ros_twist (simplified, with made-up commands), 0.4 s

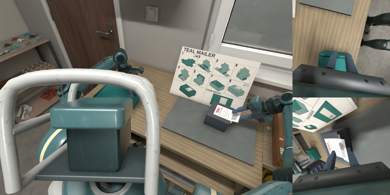R 589 -277 109, 4 64 -77, -7 -77 -64, 34. L 449 229 146, -2 -26 -97, -100 3 1, 25. Base. Camera -54 -144 701, 63 37 -69, 49 -87 -2

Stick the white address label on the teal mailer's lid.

right_twist: {linear: {x: 0.000, y: 0.001, z: 0.004}, angular: {x: -0.01, y: 0.01, z: -0.02}}
right_gripper: {position: 0.000}
left_twist: {linear: {x: 0.000, y: 0.000, z: 0.000}, angular: {x: 0.00, y: 0.00, z: 0.00}}
left_gripper: {position: 0.025}
cmd_vel: {linear: {x: 0.000, y: 0.000}, angular: {z: 0.000}}
